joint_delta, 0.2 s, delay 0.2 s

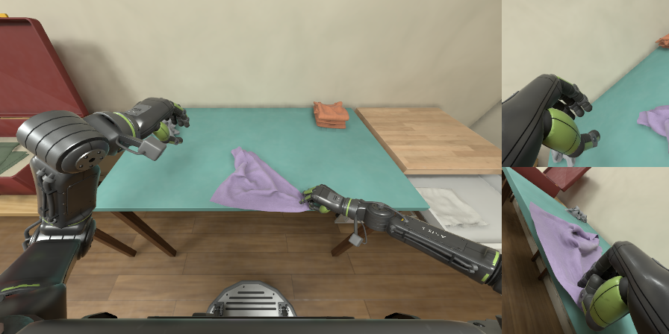R joints 18 69 -52 108 -26 16 78, 418 -198 809, 32 44 -84, 49 68 55, 0, tips 22 44 80, 16 54 126, 6 43 75, -10 40 66, -22 39 60. L joints 44 38 -13 141 38 -95 33, 453 179 1109, 50 -13 -85, -82 22 -52, 29, tips 15 -25 124, 21 -69 125, 4 -69 125, -13 -69 122, -28 -71 109. Torso joints 397. Base. Head 0 48. Camera 100 0 1365, 67 0 -74, 0 -100 0

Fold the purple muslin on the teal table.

R477518540437534605466500t500500500i500491497m500500500r500500500l500500499 L501499499499499499500500t500501500m500499500r500500500l501500500 B500500500
